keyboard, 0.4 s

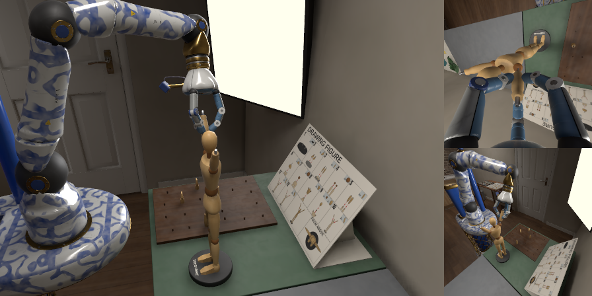R -50 398 810, 9 88 -46, 41 38 82, 15, tips 0 -16 145, 14 8 145, -12 7 145. Base. Camera 828, -1 49 87, 100 2 0

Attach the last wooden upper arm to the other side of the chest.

> d1 f8 s4 x15
